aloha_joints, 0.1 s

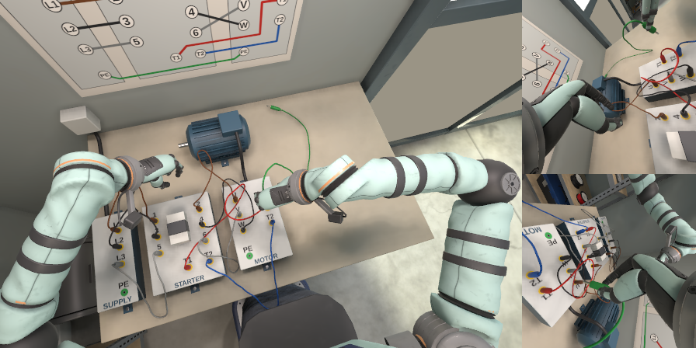R joints 107 57 -68 115 113 -62 -1, 460 6 224, 40 4 -92, -10 100 0, 0, tips 13 31 104, 13 49 106, 5 38 53. L joints 83 70 -44 94 130 -89 14, 549 200 227, 0 0 -100, -54 84 0, 10, tips 13 -23 104, 13 -55 106, 6 -37 62. Torso joints 198. Base. Camera 331 86 781, 30 -14 -94, -27 -96 6
[1.454, 1.223, -0.772, 1.648, 2.265, -1.561, 0.239, 0.13, 0.013, -0.023, 0.104, 0.013, -0.055, 0.106, 0.006, -0.037, 0.062, 1.862, 1.000, -1.194, 2.002, 1.969, -1.082, -0.019, 0.00, 0.013, 0.031, 0.104, 0.013, 0.049, 0.106, 0.005, 0.038, 0.053, 0.198, 0.000, 0.000, 0.000]

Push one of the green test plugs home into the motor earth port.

[1.454, 1.222, -0.773, 1.647, 2.265, -1.561, 0.238, 0.13, 0.013, -0.023, 0.104, 0.013, -0.055, 0.105, 0.006, -0.037, 0.062, 1.815, 0.978, -1.148, 2.139, 1.866, -1.013, -0.101, 0.00, 0.016, 0.059, 0.090, 0.019, 0.020, 0.090, 0.005, 0.038, 0.053, 0.198, 0.000, 0.000, 0.000]
